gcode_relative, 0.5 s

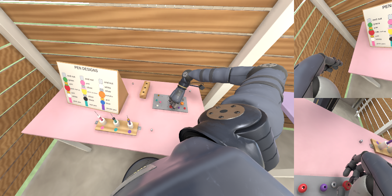R 321 -430 41, 0 0 -100, -34 94 0, 12, tips 18 27 106, 17 66 108, 6 44 74, -10 40 66, -21 39 59. L 445 354 442, 0 0 -100, -100 0 0, 96, tips 15 12 123, 21 -106 124, 4 -106 125, -13 -107 122, -28 -104 102. Base. Head -34 52. Camera 113 -42 626, 51 -35 -79, -56 -83 0

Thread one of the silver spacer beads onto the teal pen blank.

T1 G91 G1 X-2.0 Y0.8 Z-32.6 A0.0 B0.1 C0.5 S12.5
